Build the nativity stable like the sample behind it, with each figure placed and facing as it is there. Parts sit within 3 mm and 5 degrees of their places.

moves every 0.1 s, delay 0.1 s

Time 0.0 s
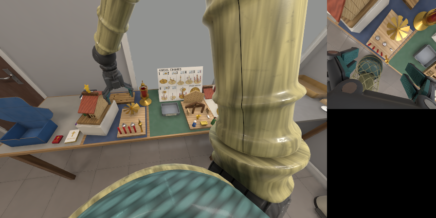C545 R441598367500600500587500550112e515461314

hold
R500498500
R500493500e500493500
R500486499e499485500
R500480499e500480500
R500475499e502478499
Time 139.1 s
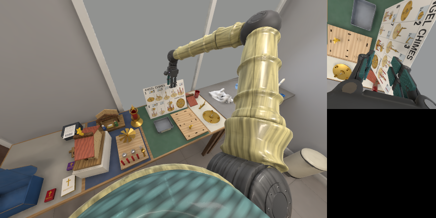C545 R522631454499600500459500591046e590521370

R558500524e525514495
R557501526e521515497
R556504528e516516499
R554509530e510519503
R550515532e503524508
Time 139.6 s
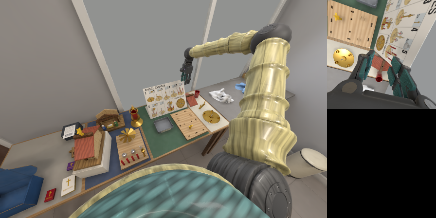C545 R555632469499600500459500591046e604529368

R544523536
R536533537
R525544535e466530524
R514552530e452528527
R504555521e458533523
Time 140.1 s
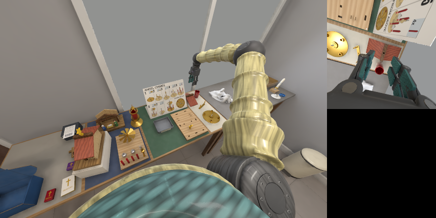C545 R575650487499600499459501591046e596545376

R498557511
R496553502
R496545499
R496532498
R497519498
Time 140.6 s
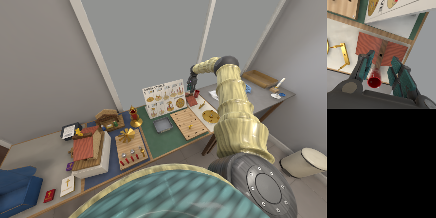C546 R575678491500600499459500591047e581563384

R498508499
hold
hold
hold
R500503497
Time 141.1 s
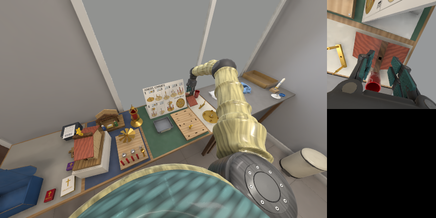C545 R576681492500600500458500591047e581567385

R500508496
R501514497
R501518499
R499516499
R498510499501500500460
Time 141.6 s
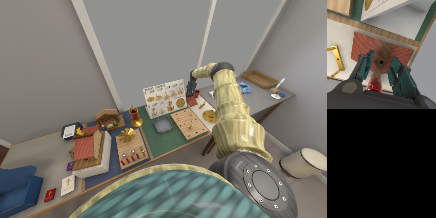C545 R576688491500600500459500591046e580571385

R499503499501500500460
R499499498500500500460
R498498499500500500477
R498497499
R499492499
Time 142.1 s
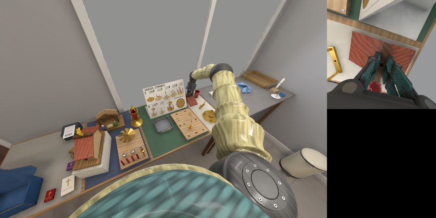C545 R576690491500600500459500591018e580573385

R500485499
R501473499
R501461499
R500447499
R499438499
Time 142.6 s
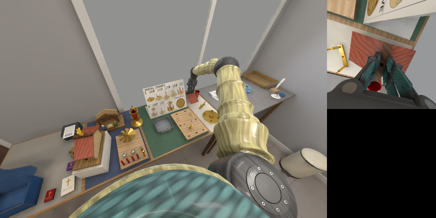C545 R576677491500600501459499591018e583564384

R499433499
R499432499e512466490
R499433499
R500433500
R499434499499499500500
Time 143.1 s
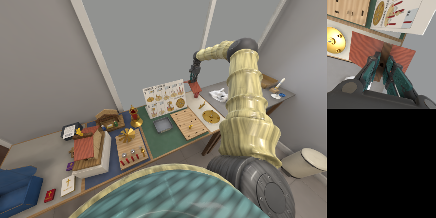C545 R576642491500600501459499591018e588543378

R496434498499498500500
R486437494500496500500
R475443489500494500500
R462455481500492499500
R451467476500490499500e497474489
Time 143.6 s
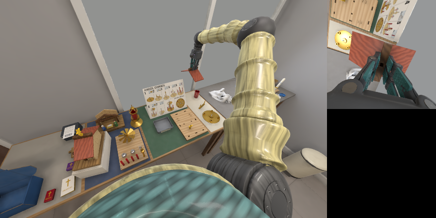C545 R568609488499600501452499588018e589525372

R443478473499488500500
R441487471499487500500
R440493471500486500500
R441496472500486501500
R443498473499487501500e487490499
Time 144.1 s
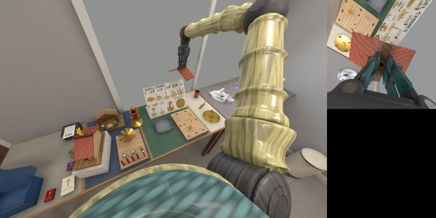C545 R539600473500600501433499574018e586511367

R444501473499487501500e485491500
R443503473500486501500e481491500
R440502472500486500500e478492501
R438501471500487500500
R440502471500487500500
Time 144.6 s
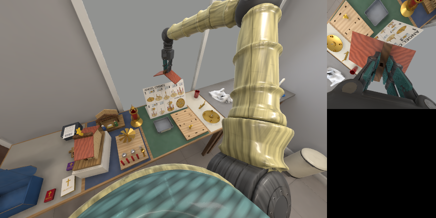C545 R507601459500600501416500554018e576505366

R441503472500487501500
R442504473499487501500
R442505473499487500500
R441504473500486500500e468501504
R441503472500486501500
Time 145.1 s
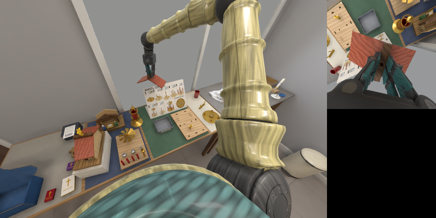C545 R474604444500600500405500532018e558502367

R442504472500487501500
R442505474500487501500
R441507474500487501500
R441508474500487500500
R442508473500487500500e460510501
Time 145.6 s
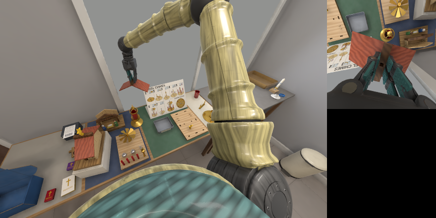C545 R442607429500600500400500506018e538503368

R442510474500487501500
R443513474500487501500
R444516475501487501500
R443519475501486501500
R445523475500487500500
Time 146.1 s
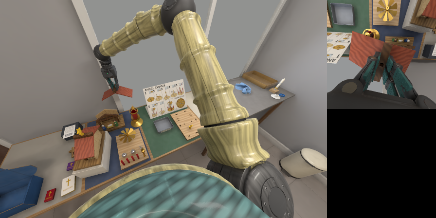C545 R410614415499600500402499481018e514510368

R448528477500488500500
R453536479500489501500e460532499
R458543481500491501500e464535499
R467551486501494501500e467536499
R476554490501496501500
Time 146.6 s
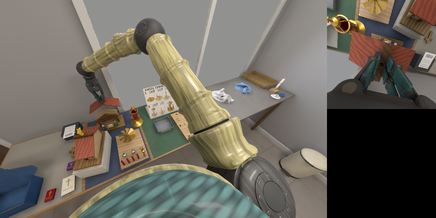C545 R384634404500600500408500461018e490526366

R487551494
R496543498
R501530501
R501518501
R501508500
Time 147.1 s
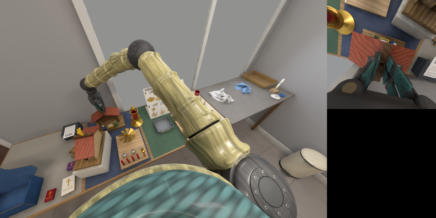C545 R379657402499600500409499459018e480542366

hold
hold
hold
R499500504
R496500508
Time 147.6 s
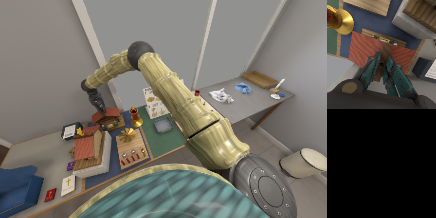C545 R379658402499600500409499459018e479543367

R493501512
R492501516500499499500
R494503513
R496504507500500500500
R499503502
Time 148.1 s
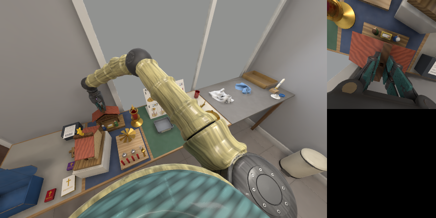C545 R376660408500600500409500458018e476549366

hold
hold
hold
R500500500
R500502500
R500503500
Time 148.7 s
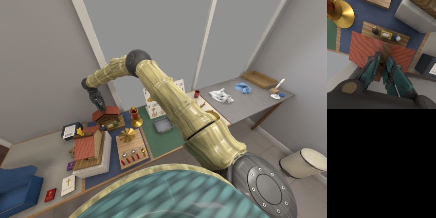C545 R375660409500600500409500458018e476550366

R499504500
R499505500
R500505499
R500505499
R500504499
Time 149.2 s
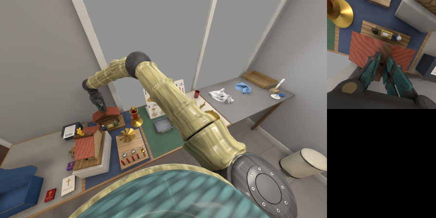C545 R375663409500600500409500459018e475552366

R500505500
R501505500
R501505499
hold
hold
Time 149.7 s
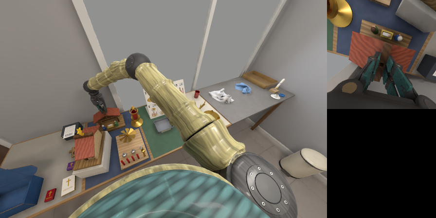C545 R375665409500600500409500459018e474554366

R500501500500500500516
R500500500
hold
R500497499
R500492499
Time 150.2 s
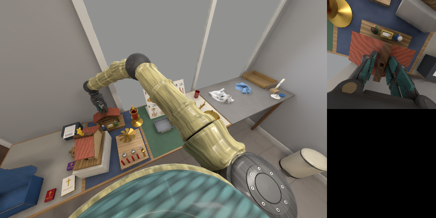C545 R375665409500600500409500459034e475554366

R500485500500500500496
R503472500e509483502
R508460499e515473503
R523456498500502500500e527460505
R539458496500505500500e538452507
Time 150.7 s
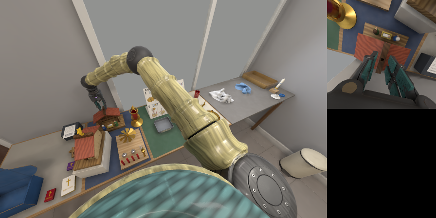C545 R377654409499600500409500459030e479545367

R552467495500508500500e547451508
R560477494499511500500
R564485493499514499500
R565491493499517499500
R565495493499518499500
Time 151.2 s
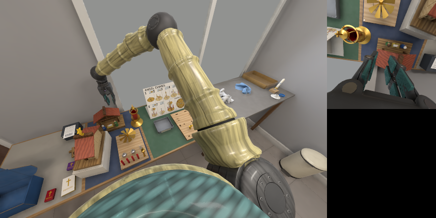C545 R404638406499600501403499475030e503520370

R565498493499517499500
R566501494499517499500e545476497
R566503494499517499500e544479496
R565506493499517499500e541480494
R565508492500518499500e538481492
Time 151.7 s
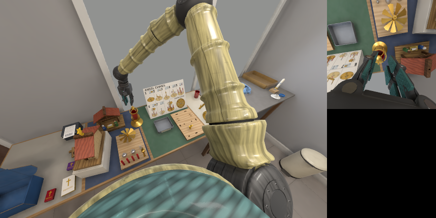C545 R440637402499600500400499507030e528504368

R565509492500518499500e536483491
R564510493500517499500
R565511493499517499500
R564512493499517499500
R564512493500517499500
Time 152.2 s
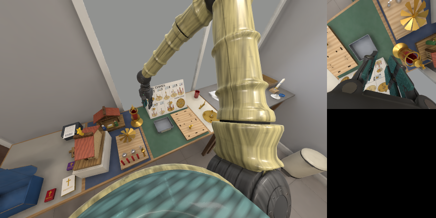C545 R475642398499600500408499539030e549495363

R564511493500517499500
R563511492500517499500
R563511492500517499500
R563512493500517499500
R563514493500517499500
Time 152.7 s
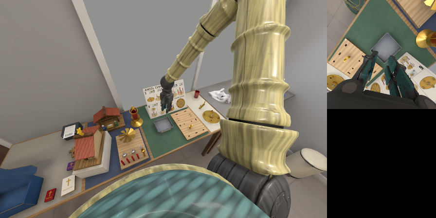C545 R510648394499600500425499566030e564489357

R563517493500517499500
R561520493500517499500
R558525494499516499500
R555532494500513499500
R547542495500509499500
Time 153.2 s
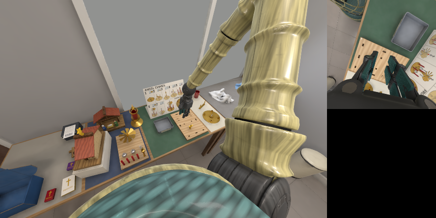C545 R544659390499600500450499586030e577491355

R537549496500506499500
R523552498
R510550499
R503544499
R500535500
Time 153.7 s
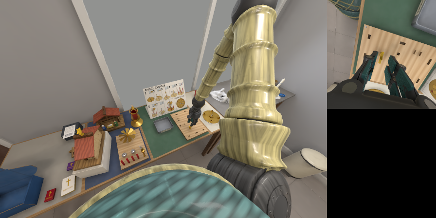C545 R561685388499600500459500591030e572509369

R499525499
R499516499
R499508500
R499502500
hold
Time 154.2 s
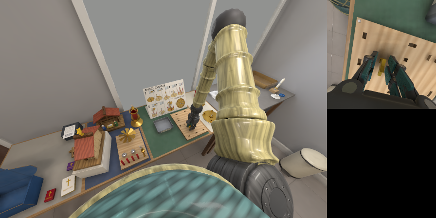C545 R562698388499600500458500591030e563520377

hold
hold
hold
R500499500500500500470
hold
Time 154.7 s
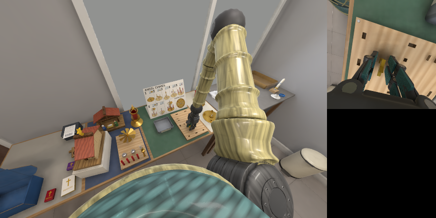C545 R561698388499600500458500591030e563520377

hold
hold
hold
hold
R500496499
R500490499
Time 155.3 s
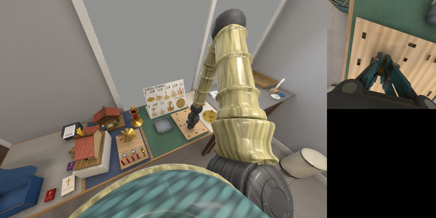C545 R562698388499600500458500591007e563520377

R498480500
R497468499
R489458499
R476451501
R462452502
